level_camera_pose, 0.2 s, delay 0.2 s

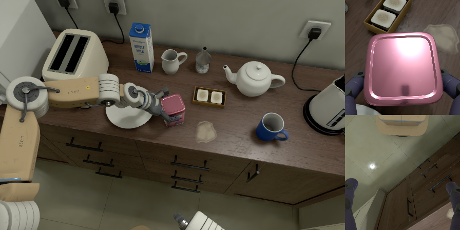R 46 704 13, 0 100 0, -57 0 82, 126, tips 0 -74 146, 0 74 147. L -8 875 472, 60 77 21, 33 0 -94, 67, tips 0 43 146, 0 -41 146. Camera 952, -1 89 45, 100 1 0
R512676253500600500443500582126t500500500i500500500 L498719368560577521533500406067t500500500i500500500

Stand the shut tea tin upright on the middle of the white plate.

L495712369560577523537500407052t500476495i500535491
